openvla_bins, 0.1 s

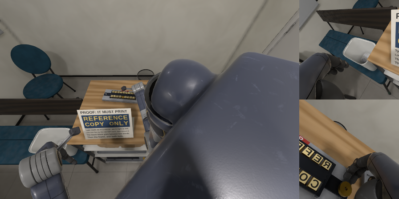R -63 -30 922, 1 59 81, 10 -80 59, 35, tips 15 21 125, 24 72 125, 7 72 125, -10 41 64, -21 38 57. L -353 229 502, 0 59 81, 88 38 -28, 96, tips 15 12 123, 21 -106 124, 4 -106 125, -13 -107 122, -28 -104 102. Base. Head -62 54. Camera 771, 0 -59 -81

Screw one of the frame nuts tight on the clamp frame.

128 127 128 128 109 102 95 128 128 128 128 128 128 128 128 128 128 128 128 128 128 128 128 128 128 128 128 128 255 128 128 128 128 128 128 128 128 128 128 128 128 128 128 128 128 128 128 128 128
